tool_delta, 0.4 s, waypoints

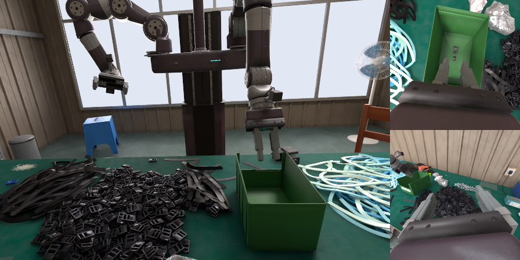R -315 90 788, 31 15 -94, -90 -27 -34, 94. L 177 255 502, 0 83 -55, -100 5 8, 29. Camera 405, -2 33 95, 100 6 0

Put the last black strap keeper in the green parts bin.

R500500500500500500500 L505497433502517506565
